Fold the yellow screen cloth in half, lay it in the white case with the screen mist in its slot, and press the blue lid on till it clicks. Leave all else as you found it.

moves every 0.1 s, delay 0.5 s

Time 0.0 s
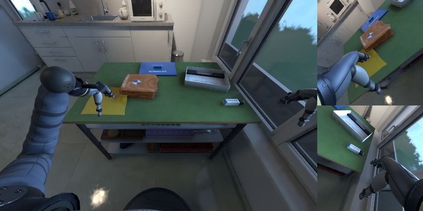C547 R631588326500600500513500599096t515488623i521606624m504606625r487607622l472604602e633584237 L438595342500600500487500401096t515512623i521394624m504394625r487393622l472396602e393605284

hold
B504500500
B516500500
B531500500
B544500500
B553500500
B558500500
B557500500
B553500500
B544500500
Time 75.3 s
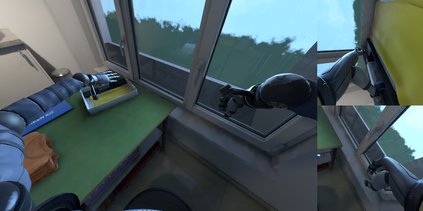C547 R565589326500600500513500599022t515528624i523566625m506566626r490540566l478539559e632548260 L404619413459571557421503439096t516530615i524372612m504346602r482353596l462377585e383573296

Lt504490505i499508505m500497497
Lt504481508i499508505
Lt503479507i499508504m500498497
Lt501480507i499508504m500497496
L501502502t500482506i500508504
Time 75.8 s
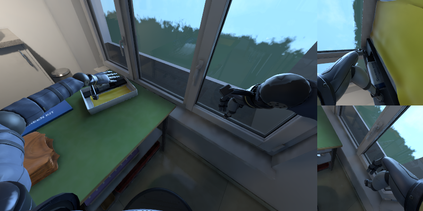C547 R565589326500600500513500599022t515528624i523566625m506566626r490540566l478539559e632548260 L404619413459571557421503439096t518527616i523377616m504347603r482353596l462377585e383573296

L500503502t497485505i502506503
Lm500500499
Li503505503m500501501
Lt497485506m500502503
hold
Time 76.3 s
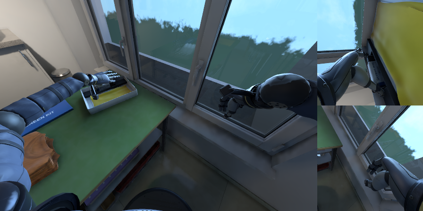C547 R565589326500600500513500599022t515528624i523566625m506566626r490540566l478539559e632548261 L404618413459571557421503439096t523520620i520382618m504343598r482353596l462377585e383573297

hold
L501499501
L501494500
L501488498
L501482497t500490503m500498498
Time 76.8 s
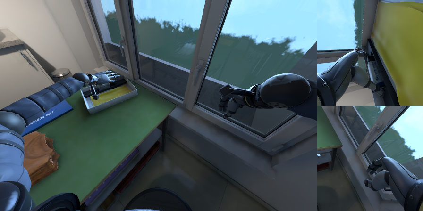C547 R565589326500600500513500599022t515528624i523566625m506566626r490540566l478539559e632548261 L404618413459571557421504438096t521519620i522381618m504344599r482353596l462377585e383573297

L503477497t502492502
L503475497t502491502
L503478497t502489502m500498497
L502483497t502488502
L500490498
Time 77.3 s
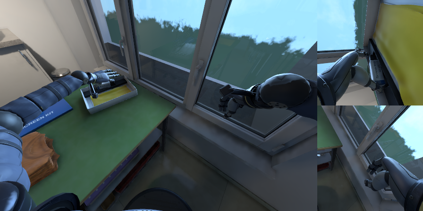C547 R565589326500600500513500599022t515528624i523566625m506566626r490540566l478539559e632548260 L405613412459571557421503439096t520509624i523386621m504345600r482353595l462377585e382571296

Lt501496501
hold
hold
Lt496509499i499503502m500518516r502511512l503499500
Lt494513497i498505502m500533523r503521518l505499500
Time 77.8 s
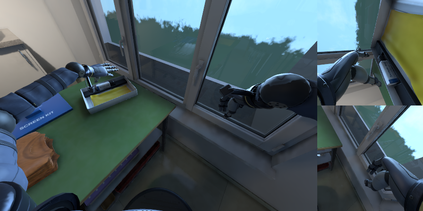C547 R565589326500600500513500599022t515528624i523566625m506566626r490540566l478539559e632548260 L406603411459571557421503439096t523495627i523387621m504344600r482353595l462377585e381568295

Lt494520494i498495497m500527516r504519514l506499499
Lt496521492i499488492m500511499r503508501l504499499
Lt498525487i499481485m500494489r502495491
Lt497522486m500494491r501494492
Lt498515489m500496494
Lt499507494m500500497r500500499
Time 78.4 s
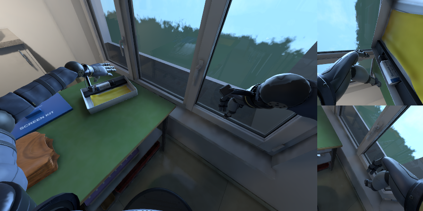C547 R565589326500600500513500599022t515528624i523566625m506566626r490540566l478539559e632548260 L406603411459571557421503439096t519503626i522390623m504369619r485369611l466376585e381568295

Lt500503496
L500504502500501501500t500496504i500505505m500507505r500506505l502504505
L500513505501501502500m500506505
L500521507501502503500t500496504i500505504m500505504r500505504l502504504
L499524508501502503500t500500499m500501500
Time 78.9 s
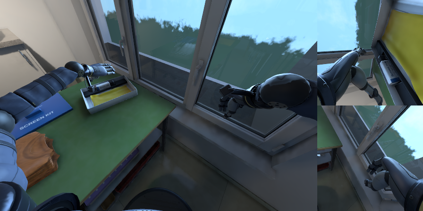C547 R565589326500600500513500599022t515528624i523566625m506566626r490540566l478539559e632548260 L406603411459571557421503439096t515535608i521370607m504369609r488368604l469375583e381568295

L500522506501501502500t500496501i500504502m500502500
L500519502t500499500i500501500m500501500
L500515500t500498501i500502501m500501501
L499513500t500497502i500503501m500502501
L500508500t500495503i500504502
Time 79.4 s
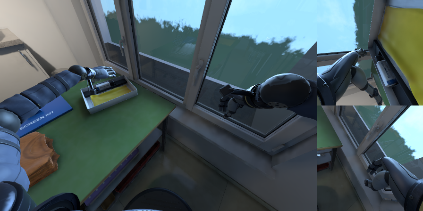C547 R565589326500600500513500599022t515528624i523566625m506566626r490540566l478539559e632548260 L405611413458569559419501441096t515532611i521376612m504375613r488375609l471380589e383571296

hold
Lt501500500i500500501r500507505l501505506
L500501500
Lt501505498i500495497m500498499r500499499l500499499
L501501501500501501500t501505497i500505504m500506506r500505504l500504503
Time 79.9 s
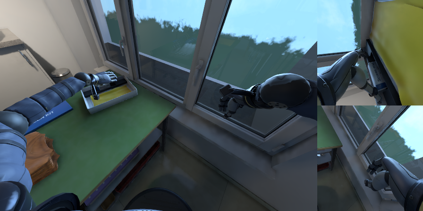C547 R565589326500600500513500599022t515528624i523566625m506566626r490540566l478539559e632548260 L405619414457568559419500441096t514528613i521380614m504378614r488375609l471380589e384574297

L501502500499501502500i500510507m500510508r500511507l500510508
L500501500499500502500i500511508m500511508r500511508l500511509
Lt500499501m499504502r500504502l500502501
Lt500491506i500502500r501502501l500499499
Lt500481510i500508501m499505500
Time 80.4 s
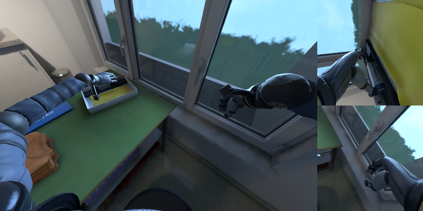C547 R565589326500600500513500599022t515528624i523566625m506566626r490540566l478539559e632548260 L405619414457568559419500442096t515531612i521379614m504378615r488379612l472384593e385574297

Lt501472511i500514503m499508501
Lt501475508i500516504m499511502r501504501
Lt501475507i500521506m499512503r501508503l500503503
Lt502475506i500522506l500504503
Li500523507m499513504r500506502
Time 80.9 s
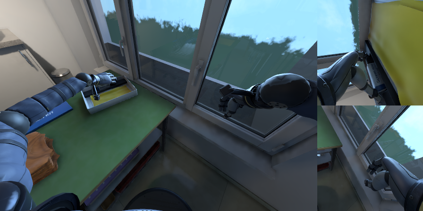C547 R565589326500600500513500599022t515528624i523566625m506566626r490540566l478539559e632548260 L406619414456568559418498442096t515525616i520388620m505386621r487388619l472392600e385574298

Lm499514503r500503501
Li499525506
L498500501t501477505i499527506r501500500
L499496500
L500489499
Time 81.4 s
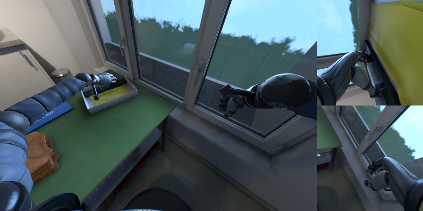C547 R565589326500600500513500599022t515528624i523566625m506566626r490540566l478539559e632548261 L406619414456568559418498442096t515519619i521388620m505388622r487393621l472396602e385574298

L501481498t499479504i499527506e496490499
L502475497
L504473496
L504475497t497480504i499529506
L503479498
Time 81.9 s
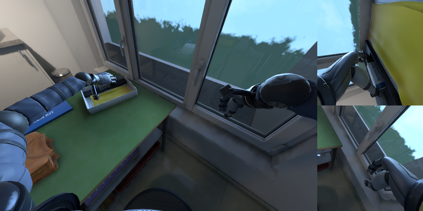C547 R565589326500600500513500599022t515528624i523566625m506566626r490540566l478539559e632548260 L406617413456568559418497442096t517519620i521388621m505389622r488394622l472396602e384573297

L502487498t496481504
hold
hold
L500499500t495482504i500530507m501514503
L499499499
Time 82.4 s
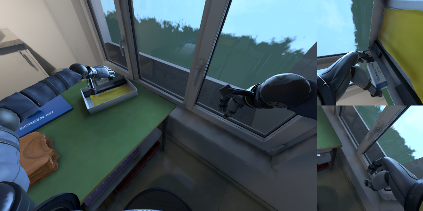C547 R565589326500600500513500599022t515528624i523566625m506566626r490540566l478539559e632548260 L407605412456568559419498442096t517519620i521388621m504389623r488394622l472396602e382568296

hold
L505500496497500498500i499528506m500513502
L514499491494500496500t497483504i498526506
L523497485491500493500
L529497480487500491500t498484503m500512502
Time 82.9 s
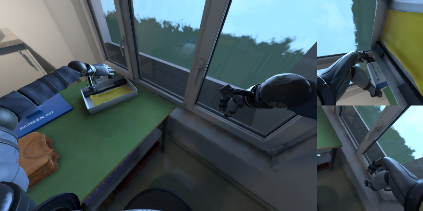C547 R565589326500600500513500599022t515528624i523566625m506566626r490540566l478539559e632548260 L407603412456568559419498442096t516520619i521388621m505389623r488394622l472396602e382568296

L531498478486500490500t498485503
L532498478485500489500
L532498478485500489500
L532498478485500490500
L533498478485500490500i499528506m500513502e506496507
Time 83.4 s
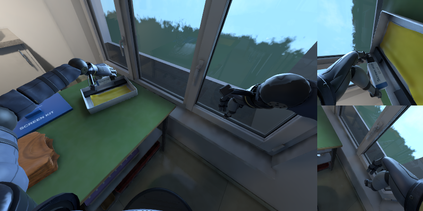C547 R565589326500600500513500599022t515528624i523566625m506566626r490540566l478539559e632548260 L416603405463579549419498442096t515520619i521388621m505389623r488394622l472396602e382567297

L533498478485500489500
L532498479485500489500
L532500478485500490500
L531500478486499490500
L532499478486500489500
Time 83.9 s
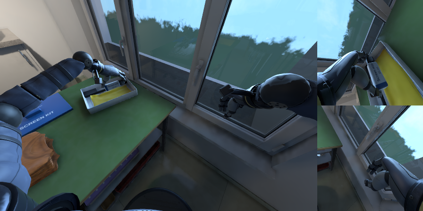C547 R565589326500600500513500599022t515528624i523566625m506566626r490540566l478539559e632548260 L434603392480595525418498443096t515520619i521388621m505389623r488394622l472396602e385566300

L532499479485500489500
L531500479485500490500
L527500482486500490500e507503505
L519501487486500489500
L517506488488500491500
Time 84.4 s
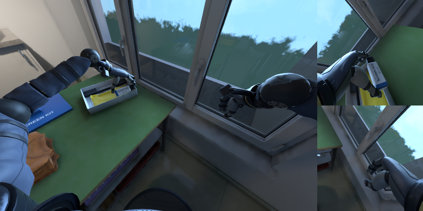C547 R565589326500600500513500599022t515528624i523566625m506566626r490540566l478539559e632548260 L453602380500600499418499443096t515520619i521388621m505389623r488394622l472396602e389567303

L520515483492500494500t499485503i498527506
L521523481495500496500
L515529483496500497500
L510529487496500498500
L506525492497500498500
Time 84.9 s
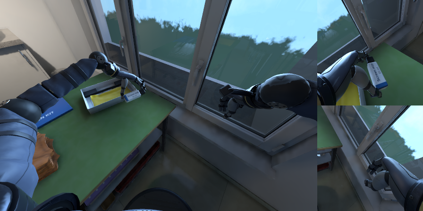C547 R565589326500600500513500599022t515528624i523566625m506566626r490540566l478539559e632548260 L467604370518595473418500443096t515520619i521388621m505389623r488394622l472396602e393570306

L503518496t497484503i499528506m501513502
L501513498
L500508499
hold
hold
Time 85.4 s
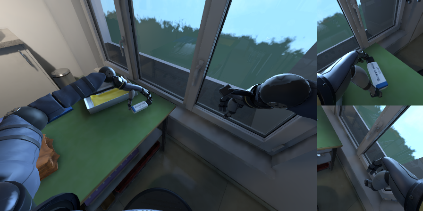C547 R565589326500600500513500599022t515528624i523566625m506566626r490540566l478539559e632548260 L475617362523591466418500443096t516520619i521388621m505390623r488394622l472396602e393578304

Li499530506m501514502
Lt496483503
Lt498491503i499515505m500507502
Lt500499500i499500500m499500500
Lt500501499i500498499m500498499r500498500l500499499
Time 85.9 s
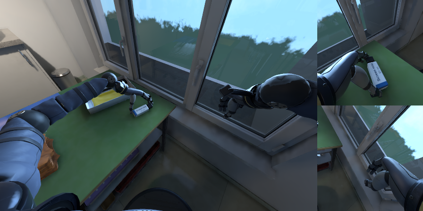C547 R565589326500600500513500599022t515528624i523566625m506566626r490540566l478539559e632548260 L475621361524591466418500443096t516519619i521388621m506390623r488394622l472396602e393580304

L500500500t500502498i500498498m500497498r500497499l500497498
Lt501503498i500498498m500497497r500495498
Lt500506496i500493495m500492494r500493495l500491493
Lt499510493i500490492m500490492r500484489l500487490
Lt497505496i500493494
Lt499503498m499496497l499493494
Li500499500l499495495
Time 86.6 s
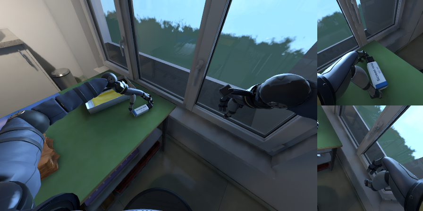C547 R565589326500600500513500599022t515528624i523566625m506566626r490540566l478539559e632548260 L475621361524591466418500443096t517523617i521385619m505386622r488391621l472395602e393580304

Li500500501
hold
hold
hold
L500496499503500502500
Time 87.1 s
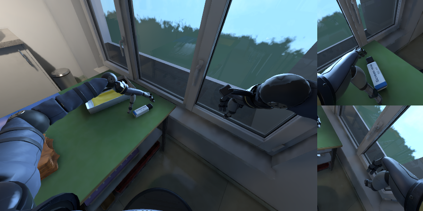C547 R565589326500600500513500599022t515528624i523566625m506566626r490540566l478539559e632548260 L475621361524591466418500443096t515531612i521376612m504376614r488375610l472382592e393580304

L501489499508500506500
L501487498512500509500e493484500
L502491497514500510500
L502495497515499510500
L503497497516499510500
L502498497516500511500
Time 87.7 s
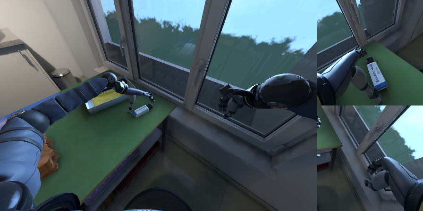C547 R565590326500600500513500599022t515528624i523566625m506566626r490540566l478539559e632548260 L475620361522592469418500443096t515531612i521376613m504376614r488375610l471380589e392578303

L502498496515500511500
L503498496515499511500
L503498497516499511500
L503499497515500510500
L502500497512500508500
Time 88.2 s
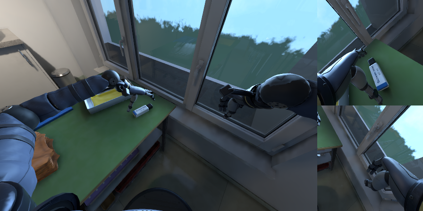C547 R565589326500600500513500599022t515528624i523566625m506566626r490540566l478539559e632548260 L475617361503600495419500442096t515531612i521376613m504376614r488375610l471380589e389572303

L501500498508500506500
L500500500504500503500
L500500500
hold
hold
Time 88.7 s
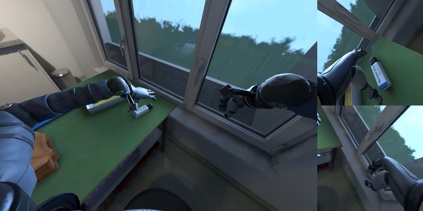C547 R565589326500600500513500599022t515528624i523566625m506566626r490540566l478539559e632548260 L476616360484596523419500441096t515531612i521376613m504376614r488375610l471380589e390572304

hold
L501508497500499500500
L502516495500497500500
L502518496
L501515499
L500509500
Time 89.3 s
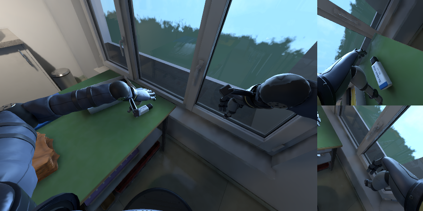C547 R565589326500600500513500599022t515528624i523566625m506566626r490540566l478539559e632548260 L476616360480594528419500441096t515531612i521376613m504376614r488375610l471380589e391572304

hold
hold
Lt500495502i500506504m500504503r500504503l501503503
Lt500490506i500514509m500512508r500512509l501510509
Lt500489507i500514509m500512508l501510509
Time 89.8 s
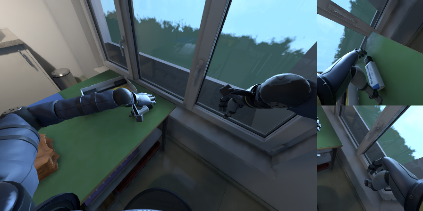C547 R565589326500600500513500599022t515528624i523566625m506566626r490540566l478539559e632548260 L476623359479594527421500439096t515531612i521376613m504376614r488375610l471380589e391576303

Li500512507m500512507r500512508l500511508
Lt500497502i500504501m500499499r500504502l500504503
Lt500501498m500496497
Lt500500499
Lt500492503i500508504m500505503r500506502l500505503
Lt500490504
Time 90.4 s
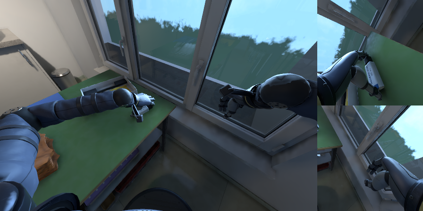C547 R565589326500600500513500599022t515528624i523566625m506566626r490540566l478539559e632548260 L476623359479594528421500439096t515524617i521385620m504388622r488387619l472391599e391576304

Lt500490504i500508504m500507503
Li500510504
Lt500493502i500512504
Lt499492502i500513505m500505501
Li500513505
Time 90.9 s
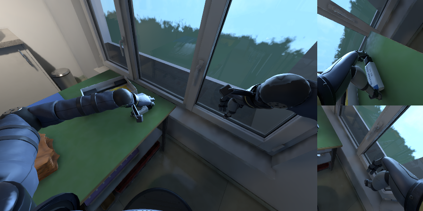C547 R565589326500600500513500599022t515528624i523566625m506566626r490540566l478539559e632548260 L476623359479594527421500439096t515522618i521386620m504388622r488394621l472396602e391576304

Lt499491503i500514505m500506501
L500500500
L500492500t499489503i500516505m500507501
L500482500
L500472501t498488503i500517506m500509502
L500469500e501483505
L501473500t498487503i500519506m500510502
L500481500
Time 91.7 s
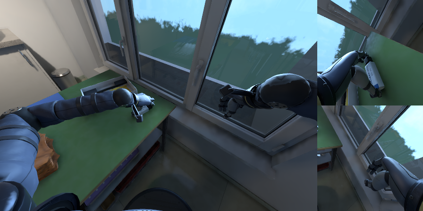C547 R565589326500600500513500599022t515528624i523566625m506566626r490540566l478539559e632548260 L476623359479594527421500439096t516519619i521386620m504388623r488395621l472397603e391576304

L500490500t498485503i499522507m500512502
hold
Lt498484503i499522507m500513502
Lt498483503i499524507
Lm500514502r499492498l499497498
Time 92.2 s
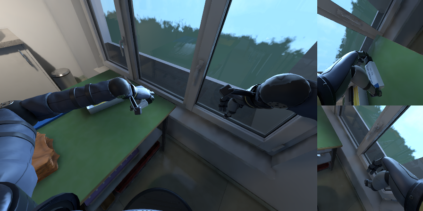C547 R565589326500600500513500599022t515528624i523566625m506566626r490540566l478539559e632548260 L476609359479594527421500439096t516517620i521385620m504387622r488395621l472397603e391569305

Lr498486495l496491494
Lr497486495l495493496
Lr497487494l495493495
Lr498487493l497495496
Lr499487492
Lt498482504r499488491l498496497
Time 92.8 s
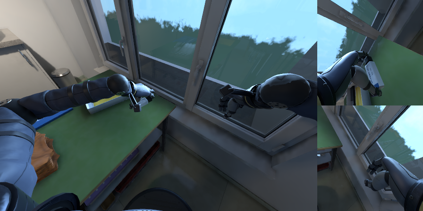C547 R565589326500600500513500599022t515528624i523566625m506566626r490540566l478539559e632548260 L476608359479594527421500439096t516517620i521385620m504387622r487387619l470393600e391569305

Li500523507m500513502r499488490l498496497
Lt498480505i500521506m500512502r499489490l499497496
L500499500
hold
hold
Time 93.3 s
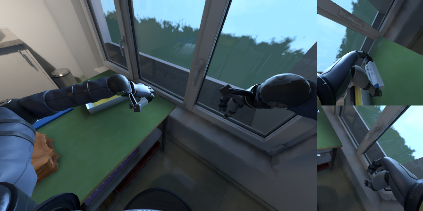C547 R565589326500600500513500599022t515528624i523566625m506566626r490540566l478539559e632548260 L476608359479594527421500439096t516519619i521386620m504388623r483366608l465385595e391569305

hold
L490499507
L479499516
L467500524500500499500
L460500529501500499500
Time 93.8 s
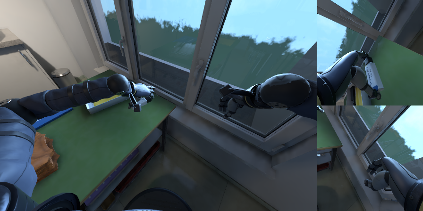C547 R565589326500600500513500599022t515528624i523566625m506566626r490540566l478539559e632548260 L476608359479594527421500439096t513523616i521389621m505390623r482355598l465384594e391569305

L456499533501500499500
L456499534501500499500
L455499534501500499500
L455498533501500499500
L455498533501500499500e496496496
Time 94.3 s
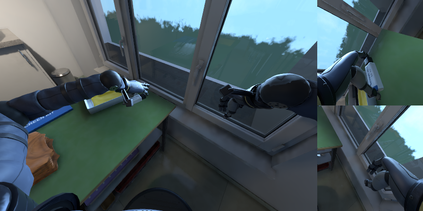C547 R565589326500600500513500599022t515528624i523566625m506566626r490540566l478539559e632548260 L463608368480594528421501439096t512523616i521389621m505390623r482355598l465384594e385568300

L455499533502501499500e499496500
L455499534
L456499534
L456499533501500499500
L458500532
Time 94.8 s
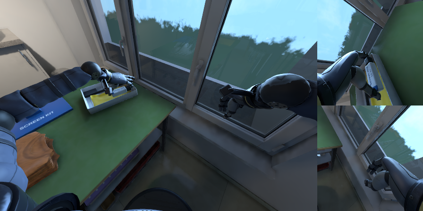C547 R565589326500600500513500599022t515528624i523566625m506566626r490540566l478539559e632548260 L439607387482594529421503439096t512523616i521389621m505390623r482355598l465384594e381566296

L465508528501500500500
L476515523
L486519515
L494518508
L497515503
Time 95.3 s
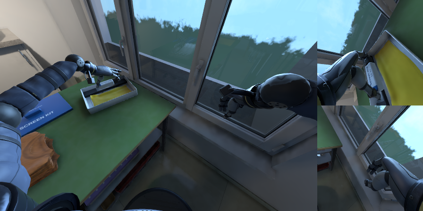C547 R565589326500600500513500599022t515528624i523566625m506566626r490540566l478539559e632548260 L415607405484594530420506440096t512523616i521389621m505390623r482355598l465384594e386567301

L498511502
L499506501
hold
hold
hold
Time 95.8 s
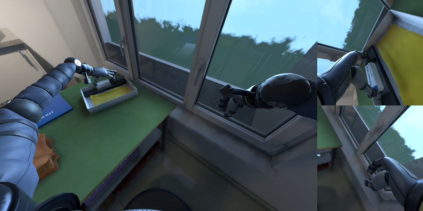C547 R565589326500600500513500599022t515528624i523566625m506566626r490540566l478539559e632548260 L408616412484594531420506440096t512523616i521389621m505390623r482355598l465384593e393570306

hold
L500502499
L499505499
L499507500
L500507500
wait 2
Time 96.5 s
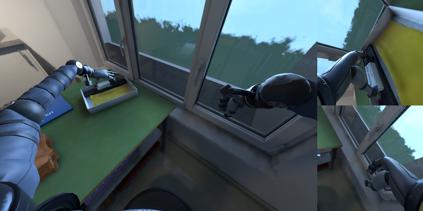C547 R565589326500600500513500599022t515528624i523566625m506566626r490540566l478539559e632548260 L407618412484594531420506440096t512523616i521389621m505390623r482355598l465384593e393571306

hold
hold
Lt503503501i501494497m500486496r500499499l498497496
Li502495497
Lt507503500i504495497m501486495r500499499
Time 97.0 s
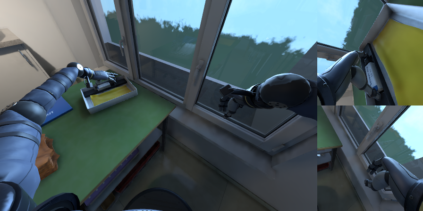C547 R565589326500600500513500599022t515528624i523566625m506566626r490540566l478539559e632548260 L407620412484594531420506440096t512523616i521389621m505390623r482355598l465383593e393572306

Lt513503499i503495497m501486494r500499498l499496496
Li501493495m500490495
L500502500t509501500i499492495m500493497r500498497
Lt510500500i499491494m500496499r499496495l499497496
Lt512500499i500491493m500497499l499497496
Lt515500499i500492494m500496499r500498497l499497496
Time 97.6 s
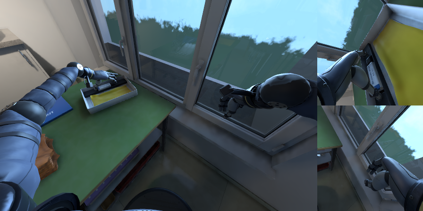C547 R565589326500600500513500599022t515528624i523566625m506566626r490540566l478539559e632548260 L407620412483594531420506440096t515526617i524384618m505375619r482354597l464383592e393572307

Li500494495m500496498
Lm500497499r500502502l499497496
Lr500503503l499497496
L501502499
L500492499l499497496
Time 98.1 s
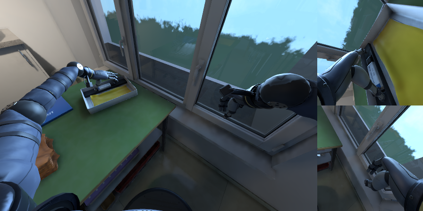C547 R565589326500600500513500599022t515528624i523566625m506566626r490540566l478539559e632548260 L407620412483594531420505440096t523529616i525371609m505364614r482352594l463379588e394572307

L500479499e494490498
L500463500t505500499i500500501l499499498e493481499
L501456500i500501502m499500500
L500463500i500503504m499500501l500501502
L500475500i500502502l501502502
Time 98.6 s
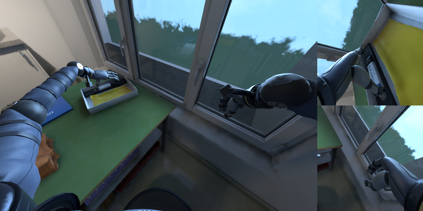C547 R565589326500600500513500599022t515528624i523566625m506566626r490540566l478539559e632548260 L407619412483594531420505441096t529528616i524366605m505360613r482355597l462376585e394571307

L500487500i500500501
hold
hold
hold
hold
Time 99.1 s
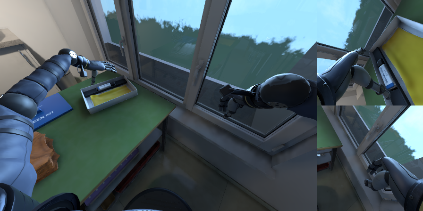C547 R565589326500600500513500599022t515528624i523566625m506566626r490540566l478539559e632548260 L407602412484594531420506440096t537528615i524368608m505360613r482356597l461375583e391563307

Lt498498502i499504503m499508505r500501502
Lt491494504i495512508m499543512r501522516l501507507
Lt485489506i492521512m500584490r504574519l508542520
Lt487488506i492521512m502581459r507598483l515576501
Lt487490504i496514507m503547454r507575454l515571471
Li499507504r504530453l511539459
